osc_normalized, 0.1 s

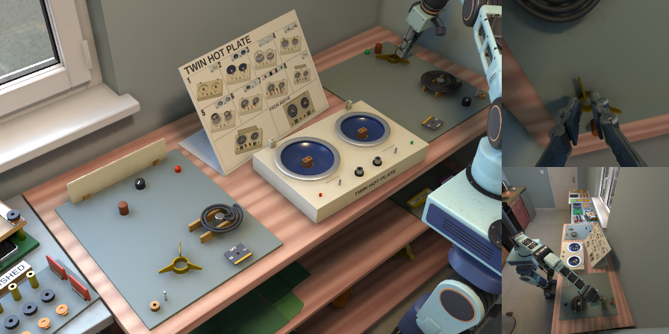R 647 -460 67, 34 -1 -94, 2 100 0, 18. Base. Camera -357 1004 1085, 58 -47 -67, -64 -77 -1

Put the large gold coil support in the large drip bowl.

[-0.003, -0.001, -0.042, 0.000, 0.000, 0.000, 0.73, 0.000, 0.000, 0.000]
